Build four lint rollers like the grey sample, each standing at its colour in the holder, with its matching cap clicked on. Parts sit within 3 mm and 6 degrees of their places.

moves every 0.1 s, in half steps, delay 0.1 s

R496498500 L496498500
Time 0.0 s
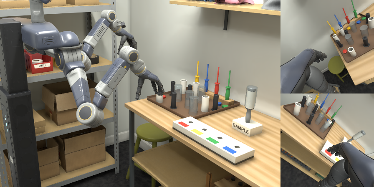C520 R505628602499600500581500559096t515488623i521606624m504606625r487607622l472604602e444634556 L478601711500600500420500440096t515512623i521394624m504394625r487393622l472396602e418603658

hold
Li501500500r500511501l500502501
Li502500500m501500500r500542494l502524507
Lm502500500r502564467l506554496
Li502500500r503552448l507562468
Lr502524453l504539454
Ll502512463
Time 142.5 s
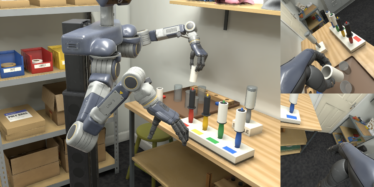C520 R519628494500600500598500480096t515488623i521606624m504606625r487607622l472604602e444634507 L574618682487599495451499587032t515479624i524432626m506431625r490457556l478458551e500586738

L505476399496504504500e559480478
L505474399496506504500e560480474
L507472399496506504500e564478467
L505474399496504504500e565478461
L505474399496504504500e563478457
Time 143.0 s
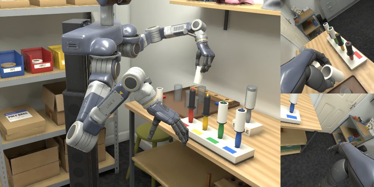C520 R519628494500600500598500480096t515488623i521606624m504606625r487607622l472604602e444634508 L576611654482598493456499590032t515479624i524432626m506431625r490457556l478458551e517580731

L505474399496506504500e563476451
L505474399496506504500e562478445
L505474401496504504500e560478440
L507474399496504502500e557480434
L505474401496504502500e553480430
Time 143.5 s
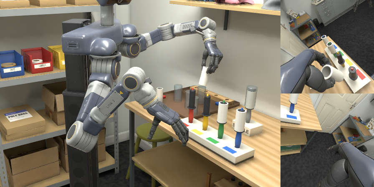C520 R519628494500600500598500480096t515488623i521606624m504606625r487607622l472604602e444634508 L578604626477597491460499592032t515479624i524432626m506431625r490457556l478458551e534573717

L505474403498504502500e549480424
L504482414498502502500e541486429
L503496430498502502500e530498444
L501508454e520508465
L499518480498500500500e509510485
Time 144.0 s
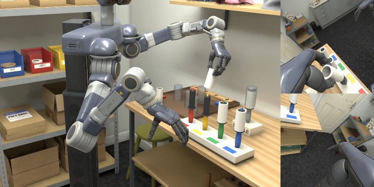C520 R519628494500600501598501480096t515488623i521606624m504606625r487607622l472604602e444634508 L580601601474596491463499593032t515479624i524432626m506431625r490457556l478458551e547569696

L500518498
L498508504
hold
hold
hold
hold
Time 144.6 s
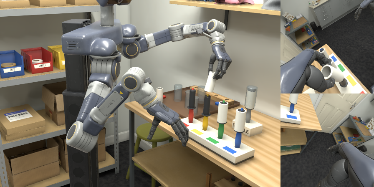C520 R519628494500600501598500480096t515488623i521606624m504606625r487607622l472604602e444634508 L580603600475596490463500593032t515479624i524432626m506431625r490457556l478458551e548570696

hold
L498500504
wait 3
L500514504500500502500
L502530504500500506500
L500528502
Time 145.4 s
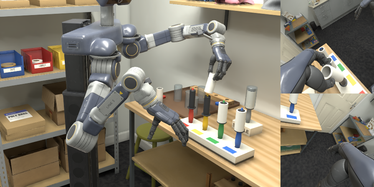C520 R519628494500600501598500480096t515488623i521606624m504606625r487607622l472604602e444634508 L580606601473596490463499593032t515479624i524432626m506431625r490457556l478458551e548571697

L498516500
L490506499502500496500
L482502497503500490500
L477498494507500481500
L475498492508500475500e488458505
